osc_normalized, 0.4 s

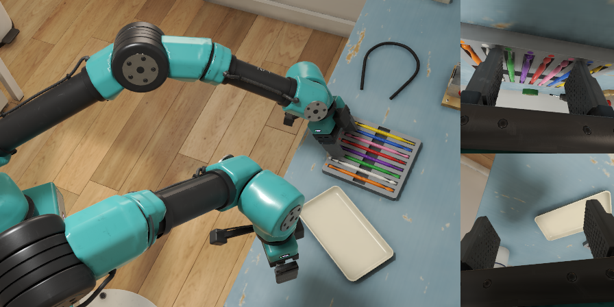R 594 -192 216, 0 0 -100, 0 100 0, 94. L 853 103 36, 37 -36 -86, 70 72 0, 70. Camera 490 -613 1249, 7 53 -84, 95 -28 -10

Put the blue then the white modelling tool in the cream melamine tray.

[0.000, 0.000, 0.000, 0.000, 0.000, 0.000, -1.00, 0.179, -0.019, 0.189, -0.080, -0.078, -0.009, 0.37]
